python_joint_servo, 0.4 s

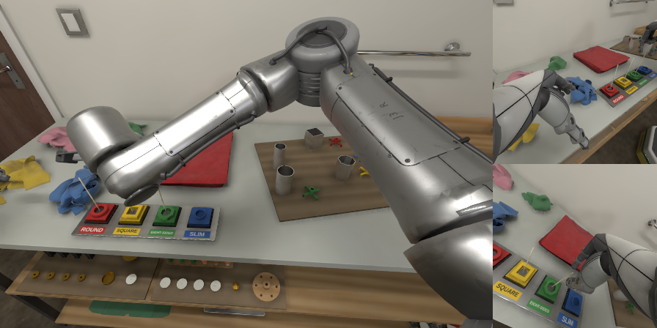R joints 103 25 -90 114 64 -94 129, 580 88 151, 6 -2 -100, 95 -30 6, 11, tips 15 31 135, 17 70 136, 7 47 80, -11 43 71. L joints 42 64 -7 71 103 -92 -14, 640 491 146, -26 -43 -87, -85 53 0, 104, tips 9 10 133, 25 -112 135, 7 -113 135, -11 -113 131. Torso joints 628. Base. Head -15 40. Camera 138 -19 537, 74 -20 -64, -26 -97 0
right.servo_j([1.791, 0.444, -1.577, 1.993, 1.122, -1.644, 2.247])
right.gripper.move(0.011)
right.move_thumb(0.015, 0.031, 0.135)
right.move_index(0.017, 0.070, 0.136)
right.move_middle(0.007, 0.047, 0.080)
right.move_ring(-0.011, 0.043, 0.071)
left.servo_j([0.726, 1.117, -0.124, 1.234, 1.805, -1.611, -0.245])
left.gripper.move(0.104)
left.move_thumb(0.009, 0.010, 0.133)
left.move_index(0.025, -0.112, 0.135)
left.move_middle(0.007, -0.113, 0.135)
left.move_ring(-0.011, -0.113, 0.131)
torso.move(0.628)
base.move(0.000, 0.000, 0.000)
head.move(-0.260, 0.695)

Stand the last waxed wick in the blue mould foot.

right.servo_j([1.777, 0.609, -1.595, 2.129, 1.097, -1.622, 2.225])
left.servo_j([0.726, 1.118, -0.124, 1.235, 1.805, -1.611, -0.243])
